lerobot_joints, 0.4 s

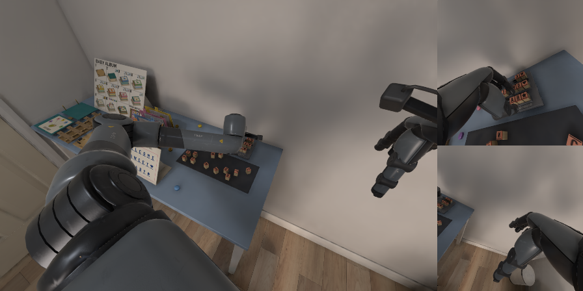R joints 94 67 -55 120 -99 94 -107, 441 -53 382, 0 0 -100, 100 0 0, 96, tips 17 -13 122, 29 106 123, 6 107 125, -18 107 121. L joints 29 71 -51 111 27 -66 85, 588 332 73, 3 0 -100, -89 -46 -3, 11, tips 16 -27 123, 25 -66 125, 6 -44 74, -13 -41 66. Torso joints 664. Camera 112 52 621, 53 45 -72, 65 -76 0
{"right_j1.pos": 93.8, "right_j2.pos": 67.2, "right_j3.pos": -55.3, "right_j4.pos": 120.2, "right_j5.pos": -99.0, "right_j6.pos": 94.3, "right_j7.pos": -107.0, "right_grip.pos": 100, "right_thumb_x.pos": 16.8, "right_thumb_y.pos": -12.7, "right_thumb_z.pos": 121.9, "right_index_x.pos": 29.1, "right_index_y.pos": 106.0, "right_index_z.pos": 123.5, "right_middle_x.pos": 5.6, "right_middle_y.pos": 107.0, "right_middle_z.pos": 124.6, "right_ring_x.pos": -18.0, "right_ring_y.pos": 106.8, "right_ring_z.pos": 121.1, "left_j1.pos": 28.6, "left_j2.pos": 71.1, "left_j3.pos": -51.0, "left_j4.pos": 111.0, "left_j5.pos": 27.4, "left_j6.pos": -66.2, "left_j7.pos": 85.0, "left_grip.pos": 11, "left_thumb_x.pos": 16.4, "left_thumb_y.pos": -27.1, "left_thumb_z.pos": 123.4, "left_index_x.pos": 25.2, "left_index_y.pos": -65.6, "left_index_z.pos": 125.5, "left_middle_x.pos": 5.6, "left_middle_y.pos": -43.6, "left_middle_z.pos": 73.9, "left_ring_x.pos": -13.2, "left_ring_y.pos": -40.7, "left_ring_z.pos": 65.6, "t1.pos": 664.3}

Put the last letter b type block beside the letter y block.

{"right_j1.pos": 93.7, "right_j2.pos": 67.3, "right_j3.pos": -55.3, "right_j4.pos": 120.1, "right_j5.pos": -99.0, "right_j6.pos": 94.2, "right_j7.pos": -107.1, "right_grip.pos": 100, "right_thumb_x.pos": 16.8, "right_thumb_y.pos": -12.7, "right_thumb_z.pos": 121.9, "right_index_x.pos": 29.1, "right_index_y.pos": 105.9, "right_index_z.pos": 123.5, "right_middle_x.pos": 5.6, "right_middle_y.pos": 107.0, "right_middle_z.pos": 124.6, "right_ring_x.pos": -18.0, "right_ring_y.pos": 106.8, "right_ring_z.pos": 121.1, "left_j1.pos": 21.5, "left_j2.pos": 86.7, "left_j3.pos": -50.8, "left_j4.pos": 120.7, "left_j5.pos": 36.8, "left_j6.pos": -38.7, "left_j7.pos": 59.4, "left_grip.pos": 12, "left_thumb_x.pos": 16.5, "left_thumb_y.pos": -27.5, "left_thumb_z.pos": 123.5, "left_index_x.pos": 24.9, "left_index_y.pos": -64.8, "left_index_z.pos": 124.6, "left_middle_x.pos": 5.6, "left_middle_y.pos": -43.6, "left_middle_z.pos": 73.9, "left_ring_x.pos": -13.2, "left_ring_y.pos": -40.7, "left_ring_z.pos": 65.6, "t1.pos": 664.3}
